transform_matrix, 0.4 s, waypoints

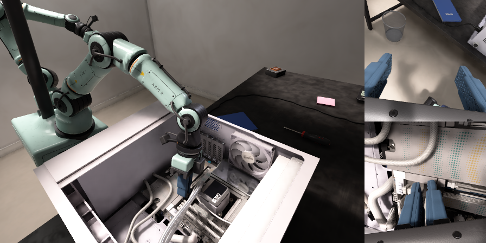R -18 -694 77, -31 -6 -95, 92 23 -32, 10. L 251 45 314, 35 -74 -57, -86 -50 12, 94. Camera -254 -956 570, 57 58 -58, 68 -73 -8
right matrix: -0.237 0.920 -0.313 -0.018 0.971 0.231 -0.059 -0.694 0.018 -0.318 -0.948 0.077; gripper: 0.010
left matrix: 0.372 -0.859 0.350 0.251 -0.448 -0.497 -0.743 0.045 0.813 0.120 -0.570 0.314; gripper: 0.094

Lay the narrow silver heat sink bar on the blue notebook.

right matrix: -0.516 0.782 -0.349 -0.003 0.846 0.528 -0.067 -0.689 0.132 -0.330 -0.935 0.095; gripper: 0.013
